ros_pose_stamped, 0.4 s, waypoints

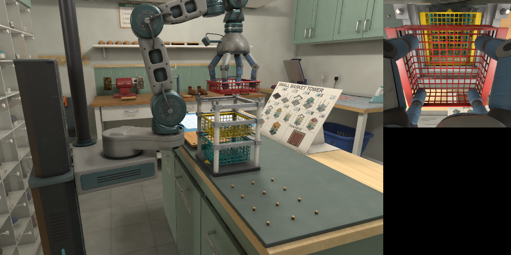R 419 -142 312, 1 -1 -100, 80 60 0, 118, tips 0 -69 158, 68 0 158, 0 68 158, -69 0 158. Base. Camera -86 -868 391, 42 87 -26, 90 -43 -1
pose: {position: {x: 0.4188, y: -0.1415, z: 0.3125}, orientation: {x: 0.448, y: 0.894, z: -0.001, w: 0.004}}
gripper: {position: 0.1183}
thumb: {thumb_x: 0.0000, thumb_y: -0.0693, thumb_z: 0.1580}
index: {index_x: 0.0679, index_y: 0.0000, index_z: 0.1581}
middle: {middle_x: 0.0000, middle_y: 0.0680, middle_z: 0.1579}
ring: {ring_x: -0.0690, ring_y: 0.0000, ring_z: 0.1579}
base: {forward: 0.0000, left: 0.0000, turn_left: 0.000}

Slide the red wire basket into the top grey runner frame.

pose: {position: {x: 0.3985, y: -0.1301, z: 0.2957}, orientation: {x: 0.446, y: 0.895, z: -0.002, w: 0.000}}
gripper: {position: 0.1604}
thumb: {thumb_x: 0.0000, thumb_y: -0.1013, thumb_z: 0.1490}
index: {index_x: 0.1079, index_y: 0.0000, index_z: 0.1451}
middle: {middle_x: 0.0000, middle_y: 0.1070, middle_z: 0.1459}
ring: {ring_x: -0.1021, ring_y: 0.0000, ring_z: 0.1489}
